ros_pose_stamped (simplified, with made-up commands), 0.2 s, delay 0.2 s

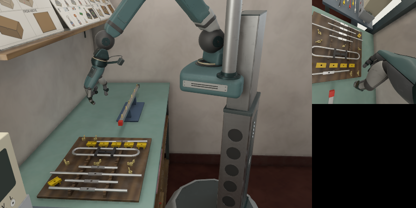R 425 359 236, 6 -36 -93, 33 89 -33, 33, tips 15 14 124, 15 80 125, 6 44 74. Base. Camera -258 1147 623, 43 -82 -39, -89 -46 -3
pose: {position: {x: 0.4249, y: 0.3586, z: 0.2360}, orientation: {x: 0.158, y: 0.969, z: -0.178, w: 0.060}}
gripper: {position: 0.0333}
thumb: {thumb_x: 0.0147, thumb_y: 0.0137, thumb_z: 0.1242}
index: {index_x: 0.0153, index_y: 0.0803, index_z: 0.1253}
middle: {middle_x: 0.0060, middle_y: 0.0436, middle_z: 0.0741}
base: {forward: 0.0000, left: 0.0000, turn_left: 0.000}

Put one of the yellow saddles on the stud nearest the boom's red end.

pose: {position: {x: 0.4235, y: 0.3984, z: 0.2152}, orientation: {x: 0.148, y: 0.974, z: -0.158, w: 0.067}}
gripper: {position: 0.0272}
thumb: {thumb_x: 0.0149, thumb_y: 0.0168, thumb_z: 0.1242}
index: {index_x: 0.0154, index_y: 0.0775, index_z: 0.1253}
middle: {middle_x: 0.0065, middle_y: 0.0436, middle_z: 0.0743}
base: {forward: 0.0001, left: 0.0000, turn_left: 0.001}
